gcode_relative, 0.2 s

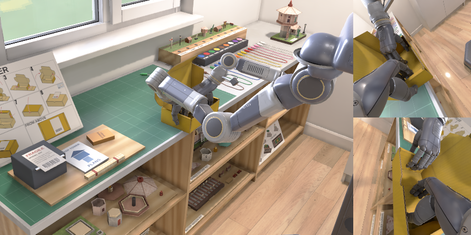R 569 -41 777, 2 -1 -100, 49 87 0, 51, tips 15 12 125, 20 79 125, 4 78 125, -12 79 122, -28 81 109. L 569 102 794, 0 -1 -100, -1 100 -1, 17, tips 16 -38 122, 21 -70 126, 4 -69 125, -12 -68 121, -28 -65 109. Base. Camera -199 1167 1572, 51 -70 -50, -78 -62 6

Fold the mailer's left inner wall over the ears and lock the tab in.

T1 G91 G1 X0.0 Y0.0 Z0.0 A0.0 B0.0 C0.0 S35.5
T1 M100 (thumb) -0.1 1.0 -0.3
T1 M100 (index) 1.3 -0.5 0.1
T2 G91 G1 X-0.1 Y-0.1 Z-2.6 A2.0 B0.2 C0.2 S2.1
T2 M100 (thumb) 0.1 -2.8 -1.2
